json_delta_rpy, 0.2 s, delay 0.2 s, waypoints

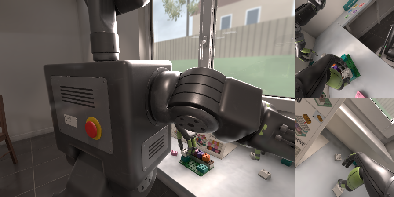R 526 -356 832, -1 -1 -100, 98 -22 -1, 44, tips 15 18 124, 24 77 125, 7 76 125, -10 40 66, -22 39 60. L 407 -63 819, 0 0 -100, 33 94 1, 26, tips 15 -28 124, 23 -69 125, 5 -69 125, -10 -43 56, -22 -42 51. Base. Camera -236 -300 1234, 80 56 -22, 56 -82 -3

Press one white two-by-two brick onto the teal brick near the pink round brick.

{"right": {"position": {"x": 67.1, "y": 11.5, "z": -8.2}, "rotation": {"roll": 0.2, "pitch": -0.2, "yaw": 25.0}, "grip": 0.45, "thumb": {"thumb_x": 0.1, "thumb_y": -0.3, "thumb_z": 0.0}, "index": {"index_x": 0.0, "index_y": 0.1, "index_z": 0.0}, "middle": {"middle_x": 0.0, "middle_y": 0.1, "middle_z": 0.0}, "ring": {"ring_x": 0.0, "ring_y": 0.0, "ring_z": 0.1}, "little": {"little_x": 0.7, "little_y": 0.6, "little_z": -0.7}}, "left": {"position": {"x": -0.1, "y": 0.0, "z": 0.1}, "rotation": {"roll": 0.0, "pitch": 0.4, "yaw": 0.8}, "grip": 0.11, "thumb": {"thumb_x": 3.2, "thumb_y": -30.7, "thumb_z": -12.0}, "index": {"index_x": -1.9, "index_y": 14.6, "index_z": -3.9}, "middle": {"middle_x": -0.2, "middle_y": 16.7, "middle_z": -6.8}, "ring": {"ring_x": -0.1, "ring_y": -0.3, "ring_z": -0.2}, "little": {"little_x": 0.7, "little_y": 0.8, "little_z": 0.7}}, "base": {"forward": 0.1, "left": 0.4, "turn_left": 0.0}}
